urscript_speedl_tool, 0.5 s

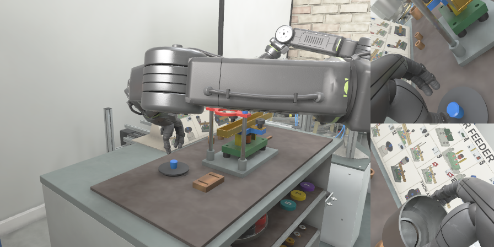R 278 199 1208, 0 100 0, -98 0 19, 76, tips 13 -4 104, 21 85 105, 5 85 105, -8 34 49, -18 33 44. L -33 313 813, 3 100 5, -51 6 -86, 32, tips 13 -17 104, 20 -62 105, 5 -62 105, -9 -34 56, -18 -33 50. Base. Camera 397, 0 29 96, 100 0 0

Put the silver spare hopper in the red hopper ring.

speedl(in_tool([0.220, 0.047, -0.086, 0.00, 0.00, 0.00]), a=5) # right
rq_move(62) # right
set_thumb([0.000, 0.000, 0.000]) # right
set_index([-0.001, -0.002, -0.001]) # right
set_middle([0.000, 0.000, 0.000]) # right
set_ring([0.000, 0.002, -0.003]) # right
set_little([0.000, 0.002, -0.001]) # right
speedl(in_tool([0.000, 0.000, 0.000, 0.00, 0.00, 0.00]), a=5) # left
rq_move(153) # left
set_thumb([0.000, 0.000, 0.000]) # left
set_index([0.000, 0.000, 0.000]) # left
set_middle([0.000, 0.000, 0.000]) # left
set_ring([0.000, 0.000, 0.000]) # left
set_little([0.000, 0.000, 0.000]) # left
set_base([0.000, 0.000, 0.000])
